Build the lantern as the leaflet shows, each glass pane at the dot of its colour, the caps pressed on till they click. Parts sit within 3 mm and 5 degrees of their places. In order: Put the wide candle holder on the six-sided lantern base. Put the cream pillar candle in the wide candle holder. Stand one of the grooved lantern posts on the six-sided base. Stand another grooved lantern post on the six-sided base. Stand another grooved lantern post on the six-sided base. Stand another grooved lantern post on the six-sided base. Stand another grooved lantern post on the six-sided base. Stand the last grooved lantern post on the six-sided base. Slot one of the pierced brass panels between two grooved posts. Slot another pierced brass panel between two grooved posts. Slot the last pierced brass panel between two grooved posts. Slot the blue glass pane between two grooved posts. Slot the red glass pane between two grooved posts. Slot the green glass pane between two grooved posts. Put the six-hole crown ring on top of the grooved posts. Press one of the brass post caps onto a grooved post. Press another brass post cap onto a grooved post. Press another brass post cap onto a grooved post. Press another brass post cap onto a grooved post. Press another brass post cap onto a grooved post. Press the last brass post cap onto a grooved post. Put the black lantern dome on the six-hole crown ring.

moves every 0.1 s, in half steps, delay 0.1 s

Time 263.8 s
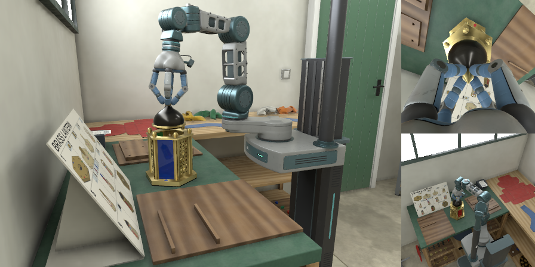C515 R472532489491599490504490401016t500483655i517500655m500517655r482500655e533471543

hold
hold
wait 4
R502502501
R502506501
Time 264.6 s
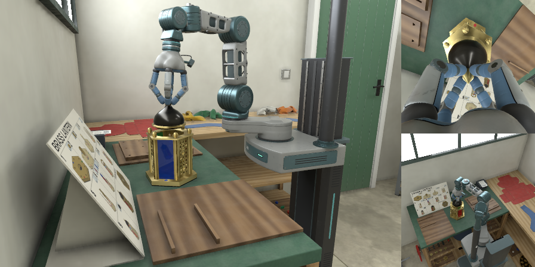C515 R473532489491599490504491401016t500483655i517500655m500517655r482500655e533471542

R502510501498500499500
R500510500
R500510500498500499500
R503510499t500512494i476500484
